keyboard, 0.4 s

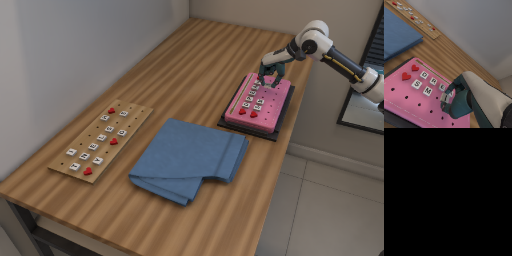R 268 607 949, -2 100 1, -91 -2 41, 10, tips 15 29 124, 16 63 126, 7 45 62, -10 42 56, -22 42 51. Base. Camera 710, 0 65 76, 100 0 0

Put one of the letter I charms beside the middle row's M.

> a5 f3 w1 x10 thumb 1 0 1 ring 0 1 0 B 1 0 0.1
